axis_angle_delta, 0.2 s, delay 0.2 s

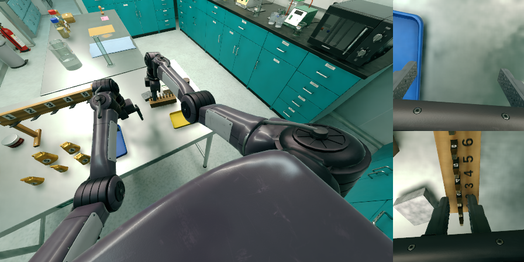R 730 -160 53, 7 25 -97, -96 27 0, 24. L 626 18 52, 0 1 -100, 1 -100 -1, 110. Camera 116 -40 581, 45 -31 -84, -56 -83 0

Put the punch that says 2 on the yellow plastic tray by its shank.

right position: -0.1 0.1 0.0; rotation: -0.80 -0.55 0.25 0.1; gripper: 0.2
left position: 0.0 0.0 0.1; rotation: -0.86 -0.04 -0.51 0.6
